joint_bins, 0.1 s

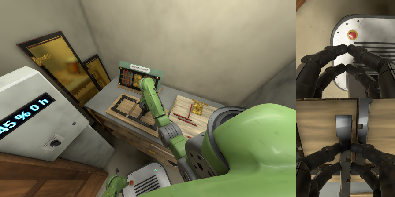R joints -1 -6 61 57 118 152 77, 510 -188 843, -3 1 -100, 75 66 -2, 11, tips 18 -12 146, 18 14 145, -18 13 146, -18 -14 146. L joints -27 -35 6 86 18 -66 135, 158 157 492, 0 0 -100, 0 -100 0, 0, tips 18 9 146, 18 -4 146, -18 -6 146, -18 7 146. Torso joints 659. Base. Head -22 50. Camera 102 -29 1501, 59 -24 -77, -38 -92 0

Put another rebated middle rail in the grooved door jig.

119 142 116 125 131 125 139 0 128 128 128 128 128 128 128 128 128 128 128 128 128 128 128 128 128 128 128 0 128 128 128 128 128 128 128 128 128 128 128 128 128 128 128 128 128 128
